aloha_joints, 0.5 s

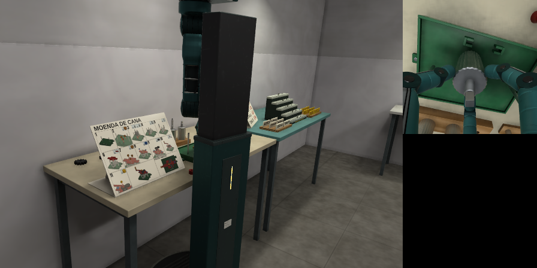R joints 49 -5 105 -30 -73 -131, 248 -275 113, 0 0 -100, 11 99 0, 48, tips 0 -32 152, 28 16 152, -28 16 152. Torso joints 839. Base. Camera -889 884 576, 69 -68 -27, -69 -72 4
[0.858, -0.084, 1.840, -0.519, -1.279, -2.288, 0.32, 0.000, -0.032, 0.152, 0.028, 0.016, 0.152, -0.028, 0.016, 0.152, 0.839, 0.000, 0.000, 0.000]

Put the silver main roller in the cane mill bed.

[0.819, -0.066, 1.884, -0.518, -1.349, -2.315, 0.43, 0.000, -0.041, 0.152, 0.034, 0.020, 0.152, -0.035, 0.020, 0.152, 0.839, 0.000, 0.000, 0.000]
